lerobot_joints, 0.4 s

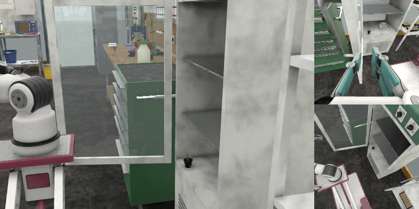R joints -58 82 -80 79 18 82 -87, 797 26 411, -21 -86 -47, -97 22 3, 25. Torso joints 409. Camera -878 -196 814, 93 -21 -29, -22 -98 -1
{"j1.pos": -58.4, "j2.pos": 82.5, "j3.pos": -80.1, "j4.pos": 78.8, "j5.pos": 17.9, "j6.pos": 81.6, "j7.pos": -87.4, "grip.pos": 21, "t1.pos": 408.8}

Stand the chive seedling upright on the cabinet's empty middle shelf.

{"j1.pos": -66.6, "j2.pos": 83.4, "j3.pos": -75.5, "j4.pos": 100.2, "j5.pos": 22.2, "j6.pos": 64.3, "j7.pos": -89.6, "grip.pos": 23, "t1.pos": 408.2}
